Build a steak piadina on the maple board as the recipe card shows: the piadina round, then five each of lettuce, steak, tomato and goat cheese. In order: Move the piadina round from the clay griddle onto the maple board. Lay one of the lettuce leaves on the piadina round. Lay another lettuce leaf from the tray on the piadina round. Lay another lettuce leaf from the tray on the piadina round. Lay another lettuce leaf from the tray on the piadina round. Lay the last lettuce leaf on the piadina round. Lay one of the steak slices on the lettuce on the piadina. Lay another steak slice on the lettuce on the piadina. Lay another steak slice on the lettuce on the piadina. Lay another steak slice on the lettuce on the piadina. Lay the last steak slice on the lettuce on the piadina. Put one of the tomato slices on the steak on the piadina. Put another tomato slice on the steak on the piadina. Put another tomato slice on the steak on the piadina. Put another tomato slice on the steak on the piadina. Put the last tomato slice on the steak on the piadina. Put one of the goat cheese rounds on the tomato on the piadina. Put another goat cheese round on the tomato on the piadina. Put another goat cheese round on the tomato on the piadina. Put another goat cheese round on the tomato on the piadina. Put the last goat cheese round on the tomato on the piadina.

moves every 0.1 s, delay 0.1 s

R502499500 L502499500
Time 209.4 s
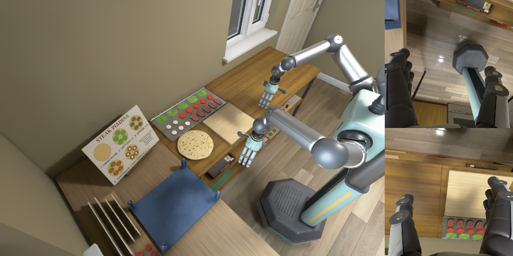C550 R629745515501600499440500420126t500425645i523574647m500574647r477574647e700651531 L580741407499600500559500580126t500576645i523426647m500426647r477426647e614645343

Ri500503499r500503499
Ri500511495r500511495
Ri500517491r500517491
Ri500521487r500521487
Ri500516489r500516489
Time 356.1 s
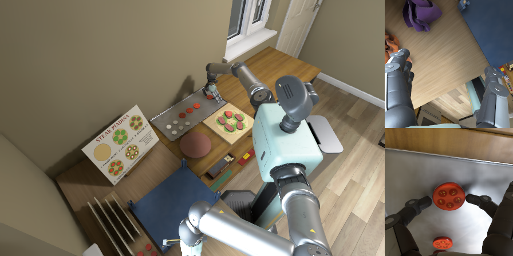C550 R540803588500600500581500441056t500462633i523601631m500536635r477603629e576695532 L499731294499600500498500600126t500576645i523426647m500426647r477426647e565634264

R501506499500500499500t500506496m500494496
R502508499
R502508499m500495498
R502507499499500499500m500495500
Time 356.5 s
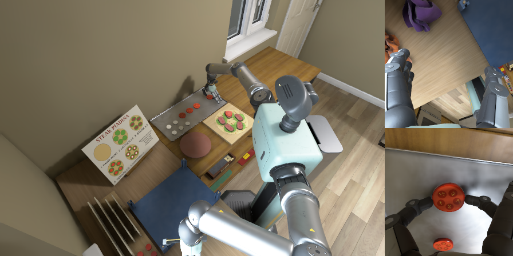C550 R540804588500600501580501441049t500465629i523601631m500533631r477603629e576695531 L499731294499600500498500600126t500576645i523426647m500426647r477426647e565634264

R502507499t500498504m500494501
R501507499499500499500t500500503i500502498m500497500
Rt500504502i500499500m500493499r500498502
R501507499499500498500t500507500i500496503m500490497r500494505
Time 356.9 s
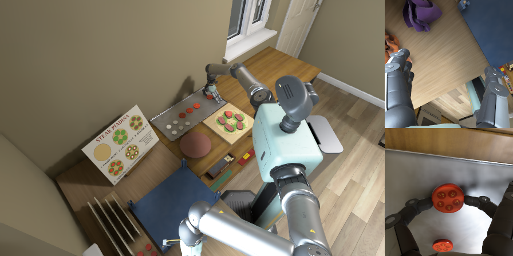C550 R541804588501600500580499440049t500465628i523601631m500531630r477603629e574697531 L499731294499600500498500600126t500576645i523426647m500426647r477426647e565634264

R501505499i500493505m500489498r500492506
R502502499i500493506r500493506
R502500499499499499500t500506500i500493505m500491498r500494505
R501498499t500507499i500494505r500494505
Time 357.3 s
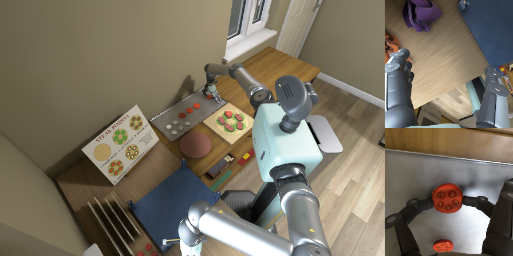C550 R541804588502600499580498440044t500466628i523596635m500528630r477597634e573697531 L499731294499600500498500600126t500576645i523426647m500426647r477426647e565634264

R500497499r500493505
R500496499i500493504
R501497499t500507498m500490497
R501498499t500507498i500495503r500497502
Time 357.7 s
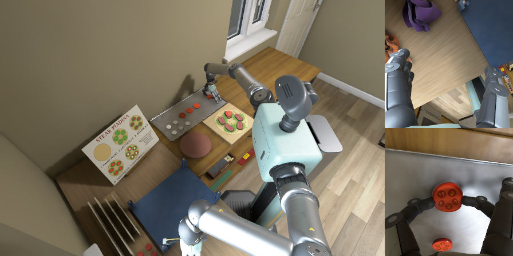C550 R541803588503600498580496441042t500468629i523591639m500527630r477591638e572697531 L499730294499600500498500600126t500576645i523426647m500426647r477426647e565634264

Rt500507498i500493504r500496502
Ri500493504m500490497
Rt500507498r500497502
Rr500495503
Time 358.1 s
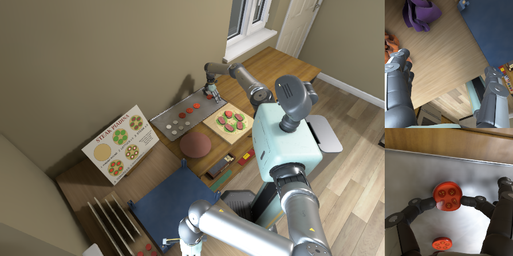C550 R541802588503600498580496441038t500469629i523586641m500525629r477587641e573697531 L499730294499600500498500600126t500576645i523426647m500426647r477426647e565634264

Ri500495503
Rt500506499m500492498r500497501
Rr500497501
Rt500507498i500497502m500491497r500496502
Ri500497501m500490497r500494503
Ri500498501
hold
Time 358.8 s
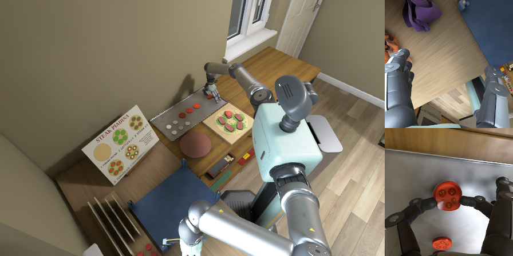C550 R541802588504600498580496441036t500471629i523585642m500525630r477585642e572697531 L499730294499600500498500600126t500576645i523426647m500426647r477426647e565634264

R499501500500500501500t500507498i500496502r500495503
hold
Rr500495502
Ri500496502r500497501
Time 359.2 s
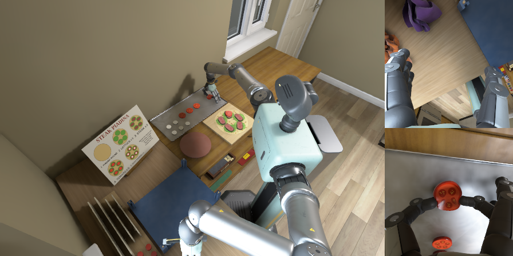C550 R541802588503600498580496441035t500471628i523584643m500524630r477584643e572697530 L499730294499600500498500600126t500576645i523426647m500426647r477426647e565634264

Rm500490497r500497501
Rr500495502
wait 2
R500501500t500506499i500499501m500492498r500498501
R500500500501500501500t500504500i500505497m500496499r500505497
R500500500501500502500t500502500i500514491m500500501r500511494
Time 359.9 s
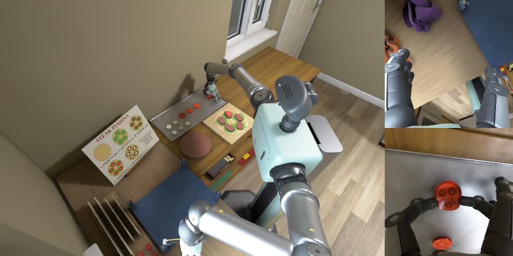C550 R541802588503600498580496441034t500472628i523583643m500524630r477582643e572697530 L499731294499600500498500600126t500576645i523426647m500426647r477426647e565634264

R500499500501500502500t500501500m500501500r500519488
Ri500512491r500516489
Rt500502500i500509493r500510492
R501499498m500497498
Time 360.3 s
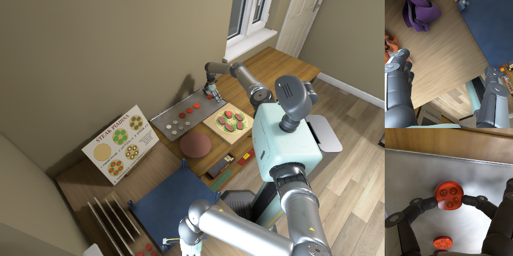C550 R540802588502600499580498441040t500471629i523598633m500529632r477600631e574696531 L499730294499600500498500600126t500576645i523426647m500426647r477426647e565634264

Rt500504499i500500499m500495498r500500499
Ri500496503r500499501
Ri500494505r500498501
Ri500496503r500499501
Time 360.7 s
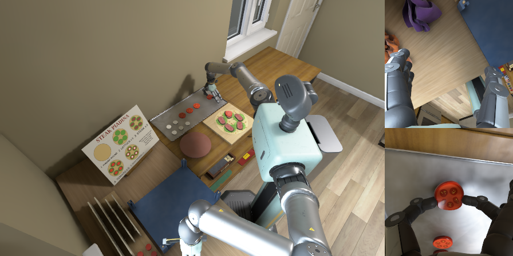C550 R540802588502600499580498441040t500471629i523599632m500529631r477598633e575696531 L499730294499600500498500600126t500576645i523426647m500426647r477426647e565634264

Ri500495504
Ri500496503r500496503
Rr500499501
hold
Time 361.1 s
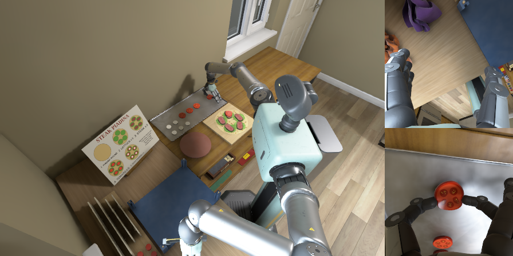C550 R540802588502600499580498441040t500471629i523593636m500529631r477596635e575696531 L499730294499600500498500600126t500576645i523426647m500426647r477426647e565634264

Rr500499500
Rr500499500
R502498499
R502497499501500501500r500497502
R501497499502500502500
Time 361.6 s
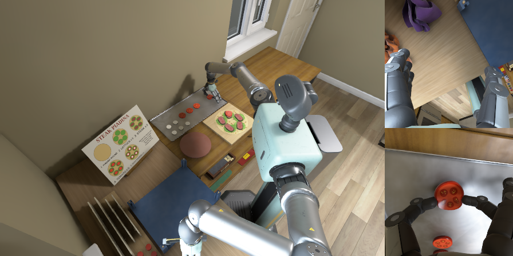C550 R541802588502600499580498441039t500472629i523593637m500529631r477595635e575695531 L499730294499600500498500600126t500576645i523426647m500426647r477426647e565634264

R501497499502500502500
R501497498501500502500
R501497499501500502500
R501497499502500502500
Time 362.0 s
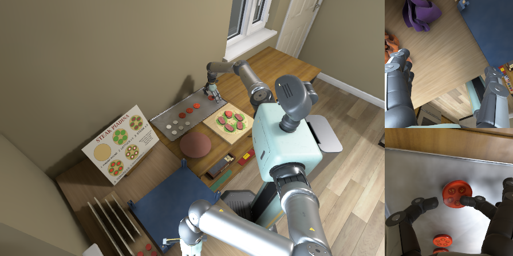C550 R541801588499600501580502441033t500474629i523593637m500525630r477592637e579693532 L499730294499600500498500600126t500576645i523426647m500426647r477426647e565634264

R502497499502500502500t500499501i500510492m500501501r500510492
R502498499501500502500
Rt500499500r500509493
hold
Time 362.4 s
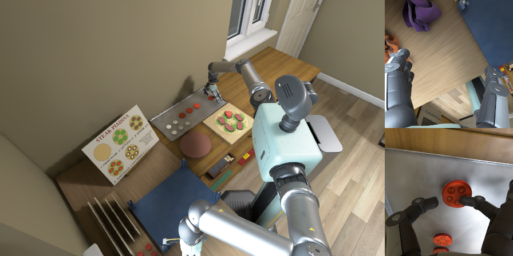C550 R541801588496600503580505441034t500474629i523601631m500525631r477600631e583691533 L499730294499600500498500600126t500576645i523426647m500426647r477426647e565634264

Rt500497500m500502500
R501498499t500494500m500506500
R501497499t500491503m500509503
R501496499t500491505m500509505
R501496499
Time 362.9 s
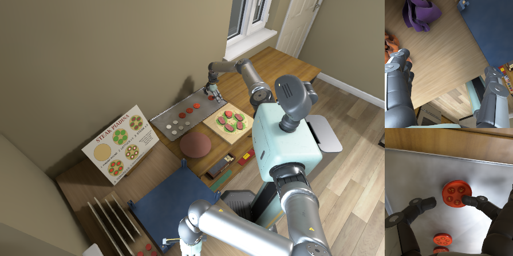C550 R541800588496600503580505441043t500469630i523602629m500530631r477603629e583690533 L499730294499600500498500600126t500576645i523426647m500426647r477426647e565634264

R501496499
R501496499
R501496499
R501496498
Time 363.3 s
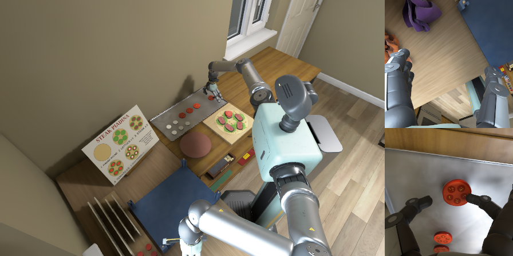C550 R541799588496600503580505441055t500463634i523602629m500536636r477603629e584690533 L499730294499600500498500600126t500576645i523426647m500426647r477426647e565634264

hold
hold
R501492499
R500484499
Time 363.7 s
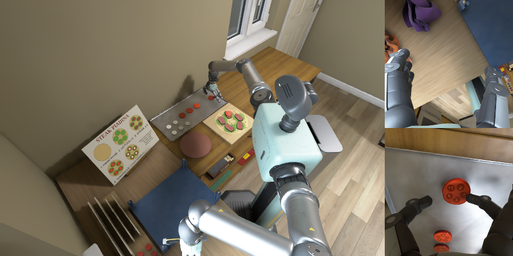C550 R541798588496600503580505441056t500463634i523602629m500536636r477603629e584689533 L499730294499600500498500600126t500576645i523426647m500426647r477426647e565634264

R497476496
R491472490
R482477480499500499500
R472485472499500498500
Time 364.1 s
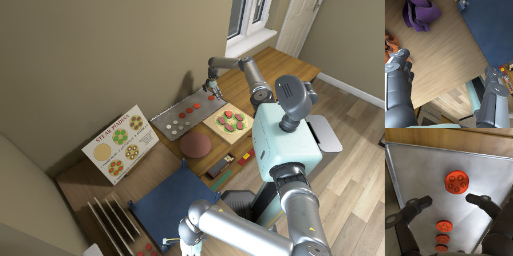C550 R539789586496600503580505441056t500463634i523602629m500536636r477603629e588686533 L499730294499600500498500600126t500576645i523426647m500426647r477426647e565634264

R465492467499500498500
R465497467499500498500
R465502467
R468506469498500499500
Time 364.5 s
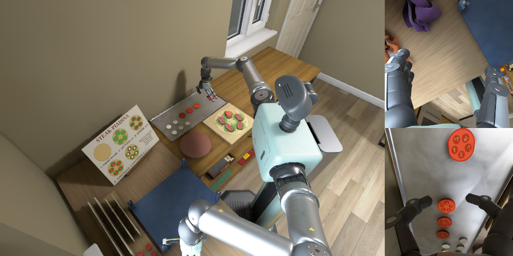C550 R524786573499600502580502440056t500463634i523602629m500536636r477603629e583688533 L499731294499600500498500600126t500576645i523426647m500426647r477426647e565634264

R476516475
R483525483
R493525492
R499520497500500500500
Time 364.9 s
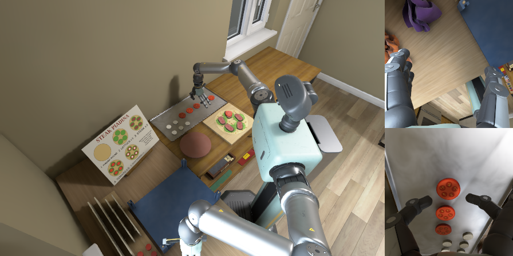C550 R513793562500600500580500440056t500463634i523602629m500536636r477603629e573692531 L499731294499600500498500600126t500576645i523426647m500426647r477426647e565634264

R501510499
hold
hold
hold
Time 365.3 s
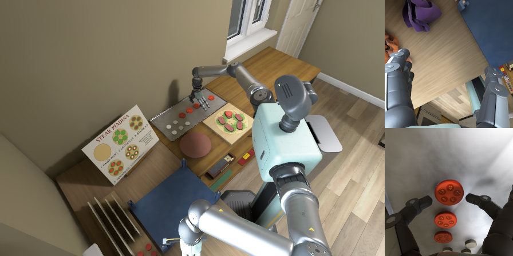C550 R512799562500600500580500440056t500463634i523602629m500536636r477603629e571694531 L499730294499600500498500600126t500576645i523426647m500426647r477426647e565634264

R501499499
R501503499
R501509498
R500512498500499500500
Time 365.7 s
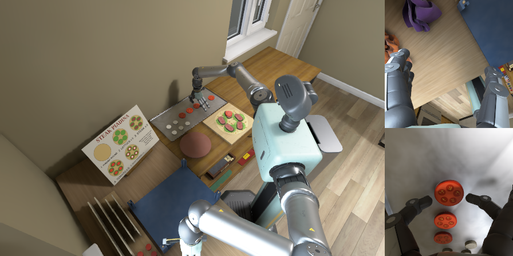C550 R512800562500600500580500440056t500463634i523602629m500536636r477603629e571695530 L499730294499600500498500600126t500576645i523426647m500426647r477426647e565634264

R500511499
R501507499
hold
hold
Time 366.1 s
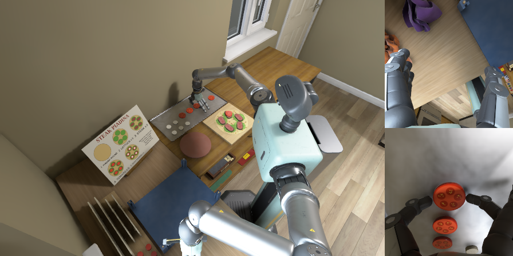C550 R512803561499600500581501441056t500462633i523602629m500536635r477603629e570696530 L499731294499600500498500600126t500576645i523426647m500426647r477426647e565634264

Rm500500502
hold
R501506499500500499500t500505496m500496496
R501508499t500506496m500494496
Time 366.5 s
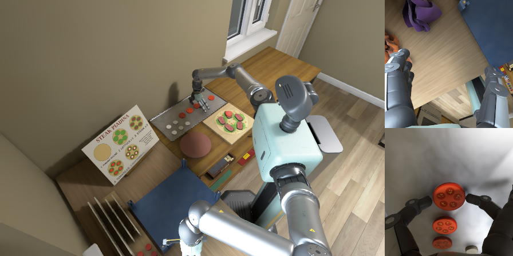C550 R512803561500600500581500441055t500463633i523602629m500536635r477603629e570696530 L499731294499600500498500600126t500576645i523426647m500426647r477426647e565634264

R501509499
R502508499499500499500m500494499
R502508499
R502508499499500499500t500498504m500498501
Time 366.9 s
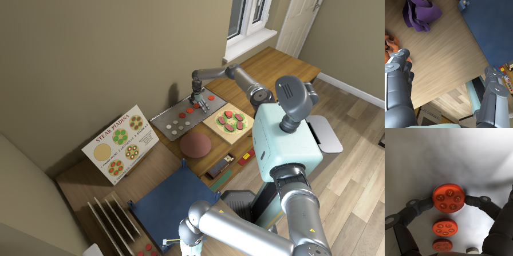C550 R512804561500600500581500441048t500466628i523602629m500532630r477603629e568697529 L499731294499600500498500600126t500576645i523426647m500426647r477426647e565634264

Rt500501503i500499501m500496500r500499501
R501508500499500498500t500504502i500495505m500492499r500495504
R501507500t500506501i500494505m500489498r500494505
R502504499t500506500i500494505m500488498r500494505
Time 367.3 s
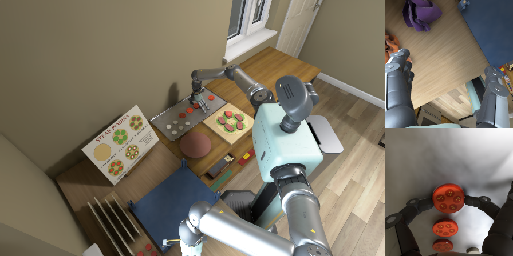C550 R511805561501600499580499441047t500467628i523600631m500531629r477600631e567698529 L499731294499600500498500600126t500576645i523426647m500426647r477426647e565634264

R503501499i500494505m500489498r500494505
R503499499t500507499i500494505m500490498r500494505
R502498499499500499500i500494505m500490498r500494505
R501496499t500508498i500492506m500490497r500494505
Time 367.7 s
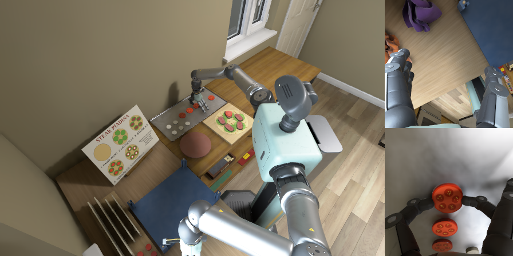C550 R512804561502600498580497441042t500468628i523596635m500527630r477596635e567698529 L499731294499600500498500600126t500576645i523426647m500426647r477426647e565634264

R501496499r500493505
Rm500490497
R501499499t500507499
hold
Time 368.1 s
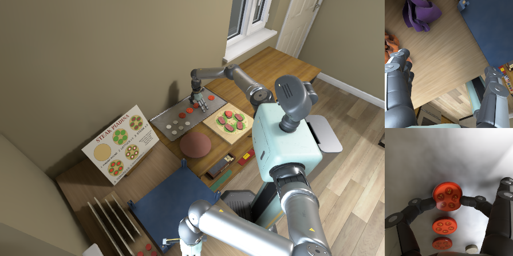C550 R512803561503600498580496441038t500469628i523590639m500525629r477590639e567697529 L499730294499600500498500600126t500576645i523426647m500426647r477426647e565634264

Rr500498501
Rm500492498
Rm500493498r500498501
Rt500505499m500494499r500496502
Rt500504499
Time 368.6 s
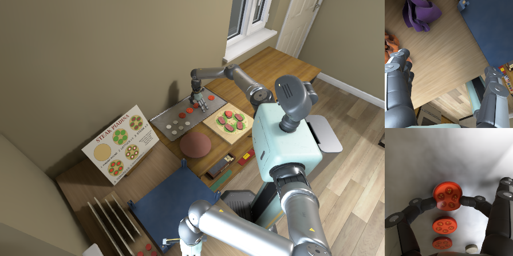C550 R512803561503600498580496441037t500470629i523589640m500525630r477588640e567697529 L499730294499600500498500600126t500576645i523426647m500426647r477426647e565634264

Rt500506499m500492498
Rt500507498m500490497r500495502
Rr500495503
Rr500494503
Rt500507498r500494503
hold
Rm500490497r500494503
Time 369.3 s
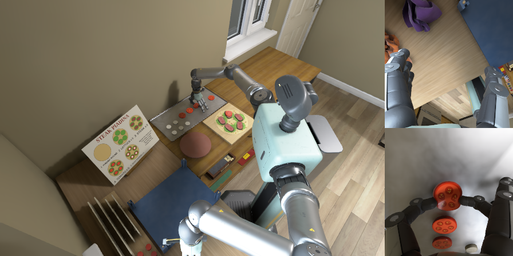C550 R512802561503600498580496441035t500472628i523589640m500524630r477584642e567697529 L499730294499600500498500600126t500576645i523426647m500426647r477426647e565634264

hold
Rr500494503
hold
Rt500506499
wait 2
R501501500i500501499m500492497r500497501
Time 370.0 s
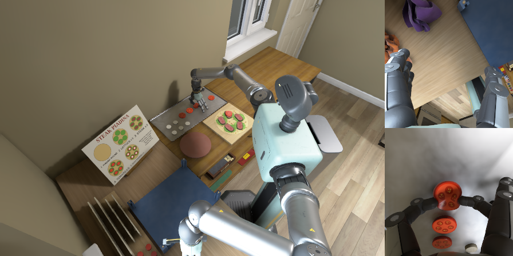C550 R512802561503600497580496441033t500472628i523589640m500523630r477583643e566697529 L499731294499600500498500600126t500576645i523426647m500426647r477426647e565634264

R501500500501500501500t500504500i500504497m500496499r500505497
Rt500501500i500508494m500501500r500516490
R501500499501500501500i500510493m500502501r500512493
Rt500501500r500513490
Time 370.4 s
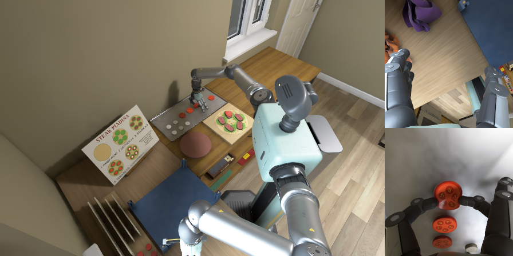C550 R512802561502600498581497441035t500472629i523590639m500525630r477589640e567697529 L499731294499600500498500600126t500576645i523426647m500426647r477426647e565634264

Ri500504497r500508493
Rt500502500i500505495m500497499
Ri500506495
Rt500504499i500503498m500495498r500498502
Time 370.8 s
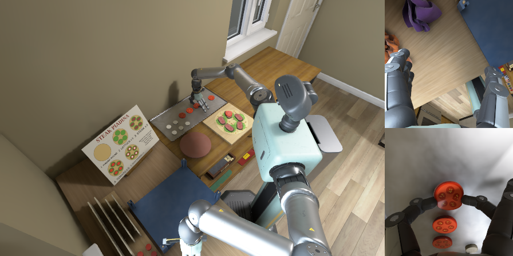C550 R512802561502600499581498441040t500471629i523598633m500528632r477601630e568697529 L499730294499600500498500600126t500576645i523426647m500426647r477426647e565634264

R501498500501500501500i500501499r500496503
R501497500i500498502r500495504
R501497499502500502500i500496503r500495504
R501498498i500496503m500496499r500496503
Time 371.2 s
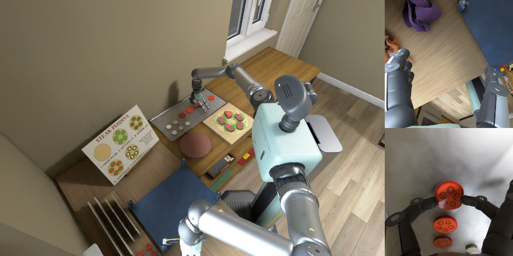C550 R512802562501600499580499441038t500472629i523599632m500528631r477598632e569696530 L499730294499600500498500600126t500576645i523426647m500426647r477426647e565634264

R501498499501500502500r500496503
R501497499502500503500i500497502r500496503
R501497499i500497502
R502497499501500502500i500497502
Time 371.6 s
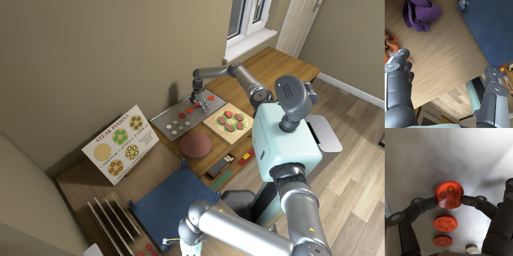C550 R512801561498600502581503441037t500472629i523595635m500527631r477594636e573695531 L499730294499600500498500600126t500576645i523426647m500426647r477426647e565634264

R501496499
R501494499
R501492499
R501490499
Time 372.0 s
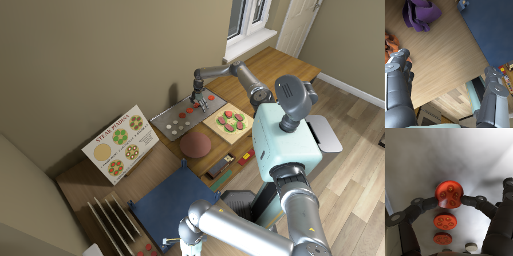C550 R512800561496600503580505441037t500473629i523592637m500527631r477592637e575693531 L499730294499600500498500600126t500576645i523426647m500426647r477426647e565634264

R501486499
R502481498
R507475494
R515472487
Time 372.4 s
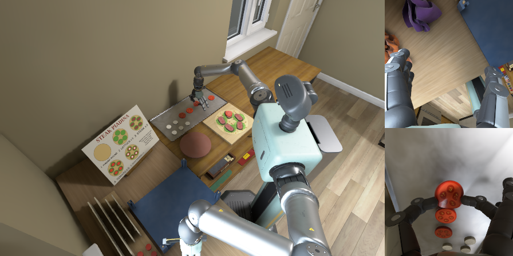C550 R512794561496600503580505441036t500473629i523592637m500527631r477592637e577691532 L499730294499600500498500600126t500576645i523426647m500426647r477426647e565634264

R524477478
R532486470500500499500
R537494466499500498500e534487501 Le498500501
R537498465e532489499
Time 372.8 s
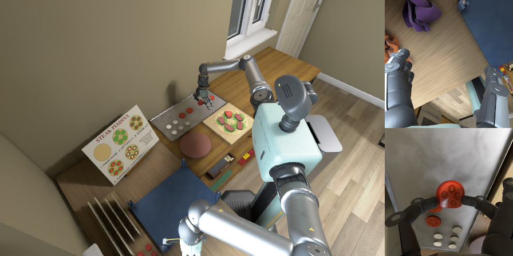C550 R522785552496600503580505441036t500473629i523592637m500527631r477592637e590684534 L499730294499600500498500600126t500576645i523426647m500426647r477426647e565634264

R537499465e530489497
R538500465499499499500e528489496
R538500465498499499500e527489495
R537499465498500499500e525490494
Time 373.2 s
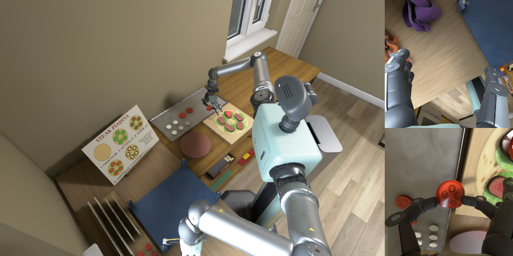C550 R538785537498600503581503441036t500473629i523592637m500527631r477592637e605679532 L499731294500600500498500600126t500576645i523426647m500426647r477426647e565635264

R536501466e524490494
R534504468499500499500e520492494
R527509474
R520514481499500499500
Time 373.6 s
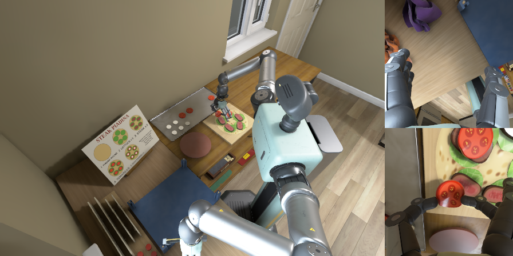C550 R553786522499600501581501441036t500473629i523592637m500527631r477592637e616674530 L499730294499600500498500600126t500576645i523426647m500426647r477426647e565634264

R511514490
R505513497
R502508500
hold
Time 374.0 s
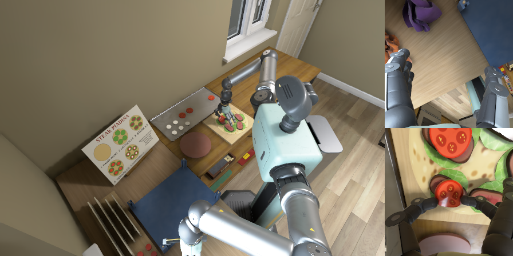C550 R559792517500600500581500441036t500473629i523592637m500527631r477592637e616674530 L499730294499600500498500600126t500576645i523426647m500426647r477426647e565635264

hold
hold
hold
R501500499t500501499m500498499r500501500
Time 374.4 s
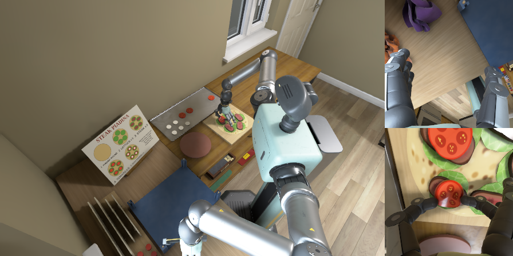C550 R559793517500600500581500441036t500473629i523592637m500527631r477592637e615674530 L499730294499600500498500600126t500576645i523426647m500426647r477426647e565635264

R501501499t500498501i500504497m500501501r500504497
R501502499t500493503i500508494m500506504r500508494
R501502500t500491504i500510492m500508505r500508493
R501502500r500507494
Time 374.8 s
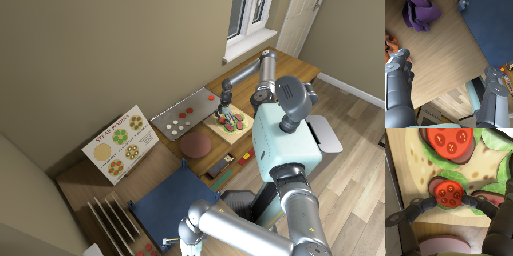C550 R559794516500600500581500441043t500469631i523598633m500530633r477598633e615674530 L499730294499600500498500600126t500576645i523426647m500426647r477426647e565635264

hold
Rm500502500
Rr500504496
R501495500
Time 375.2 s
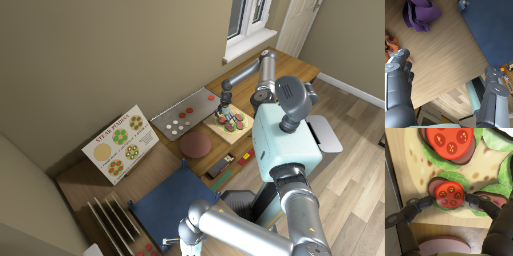C550 R559794517500600500581500441054t500464633i523602629m500535636r477600632e615674530 L499730294499600500498500600126t500576645i523426647m500426647r477426647e565635264

R501491500t500499500
R501490499r500502498
R501490499
R501493500
